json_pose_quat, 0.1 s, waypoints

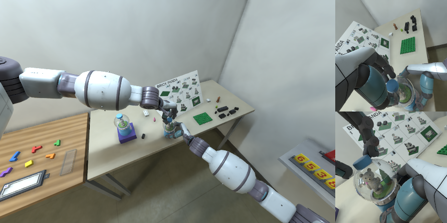R 619 12 35, 23 83 -50, 96 -26 1, 72, tips 22 10 153, 30 101 155, 6 103 154. L 615 18 165, -1 -1 -100, -82 57 1, 39, tips 22 -28 153, 34 -87 155, 9 -87 154. Head 3 45. Camera 156 5 691, 71 4 -71, 5 -100 0
{"right": {"position": [0.619, 0.012, 0.035], "rotation": [0.301, -0.688, -0.527, -0.398], "gripper": 0.072, "thumb": [0.022, 0.010, 0.153], "index": [0.030, 0.101, 0.155], "middle": [0.006, 0.103, 0.154]}, "left": {"position": [0.615, 0.018, 0.165], "rotation": [0.007, 0.466, -0.885, 0.000], "gripper": 0.039, "thumb": [0.022, -0.028, 0.153], "index": [0.034, -0.087, 0.155], "middle": [0.009, -0.087, 0.154]}, "head": [0.051, 0.786]}

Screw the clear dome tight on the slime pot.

{"right": {"rotation": [0.301, -0.686, -0.529, -0.399], "gripper": 0.057, "thumb": [0.023, 0.035, 0.151], "index": [0.030, 0.085, 0.153], "middle": [0.006, 0.095, 0.154]}, "left": {"position": [0.616, 0.018, 0.165], "rotation": [0.005, 0.705, -0.710, 0.005], "middle": [0.009, -0.088, 0.154]}, "head": [0.044, 0.786]}
